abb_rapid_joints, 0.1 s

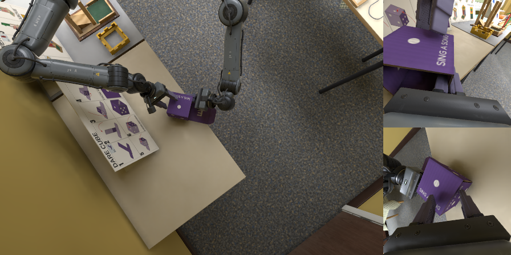R joints 99 56 -113 120 -40 -11 -29, 503 -158 849, 39 41 -82, 3 -90 -44, 55. L joints 75 0 -128 35 19 85 -106, 503 -85 787, -63 -69 -35, -74 67 0, 6. Torso joints 298. Base. Camera 746 -188 1824, -9 6 -99, 49 87 1
T_ROB_R: MoveAbsJ [99.2,56.2,-112.7,119.7,-40.4,-11.2,-28.8], vmax, fine, tool0;
T_ROB_R: g_MoveTo 55.1;
T_ROB_L: MoveAbsJ [74.5,-0.5,-128.2,35.3,18.9,84.9,-105.9], vmax, fine, tool0;
T_ROB_L: g_MoveTo 6.3;
Set_torso [298.1];
Set_base [0.0,0.0,0.0];

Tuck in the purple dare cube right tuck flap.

T_ROB_R: MoveAbsJ [101.1,58.4,-111.9,121.3,-42.4,-9.5,-28.7], vmax, fine, tool0;
T_ROB_R: g_MoveTo 15.2;
T_ROB_L: MoveAbsJ [77.1,2.8,-129.6,44.1,20.4,76.2,-103.7], vmax, fine, tool0;
T_ROB_L: g_MoveTo 0.0;
Set_base [-0.1,-0.1,0.0];
